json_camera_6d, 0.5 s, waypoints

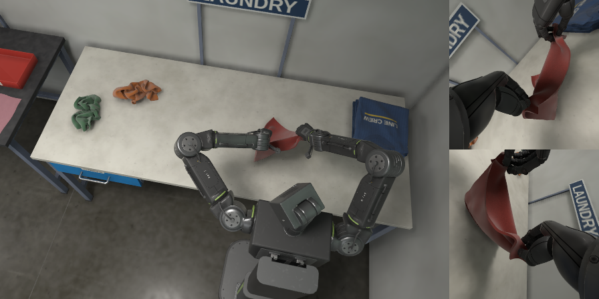R 362 -60 1575, 28 15 95, -70 -64 31, 1, tips 13 38 101, 19 51 105, 3 53 106, -11 47 103, -23 47 92. L 184 -29 1555, -2 45 89, -34 83 -43, 0, tips 13 -38 102, 13 -52 106, 3 -49 106, -10 -43 103, -23 -45 92. Base. Camera 2467, 2 -45 -89
{"right": {"position": [0.362, -0.060, 1.575], "rotation": [-0.656, 0.751, 0.076, -0.700, -0.643, 0.310], "gripper": 0.001, "thumb": [0.013, 0.038, 0.101], "index": [0.019, 0.051, 0.105], "middle": [0.003, 0.053, 0.106], "ring": [-0.011, 0.047, 0.103], "little": [-0.023, 0.047, 0.092]}, "left": {"position": [0.184, -0.029, 1.555], "rotation": [0.939, 0.315, -0.140, -0.344, 0.833, -0.433], "gripper": 0.000, "thumb": [0.013, -0.038, 0.102], "index": [0.013, -0.052, 0.106], "middle": [0.003, -0.049, 0.106], "ring": [-0.010, -0.043, 0.103], "little": [-0.023, -0.045, 0.092]}, "base": [0.000, 0.000, 0.000]}

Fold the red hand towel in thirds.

{"right": {"position": [0.394, -0.074, 1.481], "rotation": [-0.862, 0.501, -0.077, -0.491, -0.791, 0.366], "gripper": 0.000, "thumb": [0.016, 0.057, 0.091], "index": [0.017, 0.035, 0.099], "middle": [0.004, 0.042, 0.102], "ring": [-0.010, 0.045, 0.102], "little": [-0.023, 0.046, 0.092]}, "left": {"position": [0.206, -0.079, 1.480], "rotation": [0.845, 0.486, -0.223, -0.534, 0.748, -0.394], "gripper": 0.000, "thumb": [0.016, -0.058, 0.091], "index": [0.016, -0.033, 0.098], "middle": [0.004, -0.040, 0.102], "ring": [-0.010, -0.043, 0.103], "little": [-0.023, -0.045, 0.092]}, "base": [0.000, 0.000, -0.001]}
